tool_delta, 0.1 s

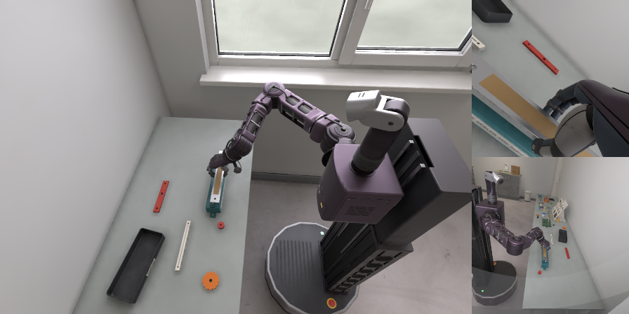R -104 849 582, 0 100 0, -99 0 11, 32, tips 13 16 104, 20 61 106, 6 61 105, -8 34 50, -18 33 44. Base. Camera 942, -3 78 62, 100 4 0

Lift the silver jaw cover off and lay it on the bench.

R499452498500500500485t500512498i499494499m500494498r500501498l500501499 B500500500
